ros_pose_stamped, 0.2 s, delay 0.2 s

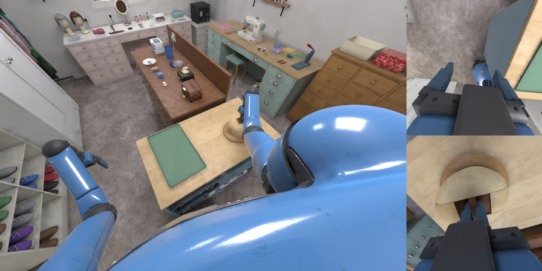R 544 -580 140, -1 0 -100, 18 98 0, 13. L 576 354 191, 0 0 -100, 0 -100 0, 94. Base. Camera 95 -33 872, 51 -26 -82, -45 -89 0
right_pose: {position: {x: 0.5442, y: -0.5797, z: 0.1403}, orientation: {x: -0.089, y: -0.996, z: 0.000, w: 0.007}}
right_gripper: {position: 0.0134}
left_pose: {position: {x: 0.5759, y: 0.3543, z: 0.1915}, orientation: {x: -1.000, y: 0.000, z: 0.000, w: 0.000}}
left_gripper: {position: 0.0940}
base: {forward: 0.0000, left: 0.0000, turn_left: 0.000}

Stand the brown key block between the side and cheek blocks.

right_pose: {position: {x: 0.5435, y: -0.5791, z: 0.1274}, orientation: {x: -0.090, y: -0.996, z: 0.000, w: 0.008}}
right_gripper: {position: 0.0000}
left_pose: {position: {x: 0.5756, y: 0.3547, z: 0.1915}, orientation: {x: -1.000, y: 0.000, z: 0.000, w: 0.000}}
